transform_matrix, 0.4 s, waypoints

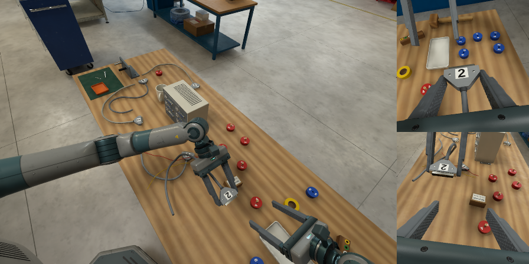R 592 -412 226, 27 74 -62, 94 -35 -1, 100. L 577 -274 222, -23 -68 -70, -94 33 0, 69. Camera 300 -311 878, 54 33 -77, 56 -83 4
right matrix: 0.220 0.938 0.268 0.592 0.576 -0.346 0.740 -0.412 0.787 -0.008 -0.617 0.226; gripper: 0.100
left matrix: -0.231 -0.944 -0.234 0.577 -0.657 0.329 -0.678 -0.274 0.718 -0.002 -0.696 0.222; gripper: 0.069

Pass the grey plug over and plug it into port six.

right matrix: 0.220 0.937 0.270 0.627 0.578 -0.348 0.738 -0.479 0.786 -0.006 -0.619 0.292
left matrix: -0.035 -0.999 -0.036 0.608 -0.754 0.050 -0.655 -0.184 0.656 0.004 -0.754 0.272; gripper: 0.059
